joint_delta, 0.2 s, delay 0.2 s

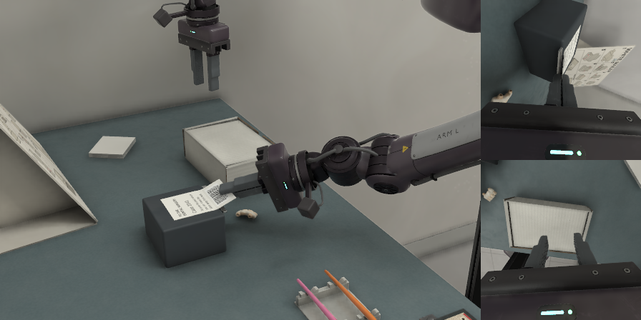R joints 103 14 -116 72 -72 19 -65, 571 -89 199, 0 0 -100, 54 -84 0, 40. L joints 27 53 -80 99 35 -20 -25, 558 170 88, 91 -25 -32, 35 11 93, 1. Torso joints 800. Base. Camera 634 1098 614, -10 -89 -45, -99 12 -3

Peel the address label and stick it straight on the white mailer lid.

L500501500501499499501504 B500500500
